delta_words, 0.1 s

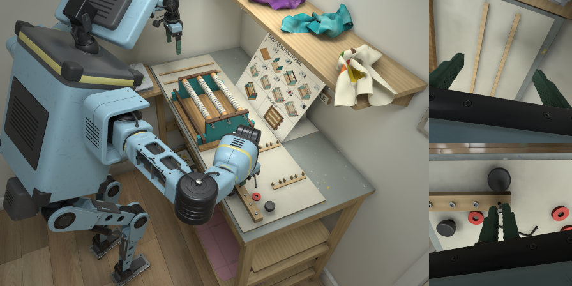R 120 929 734, 0 100 0, -60 0 80, 9. L -166 821 1443, 0 100 0, -45 0 89, 110. Base. Camera 992, 2 71 70, 100 -3 0

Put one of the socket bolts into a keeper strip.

R left 7 up 25 away 27 ccw 2 close 9 L right 0 B500500500
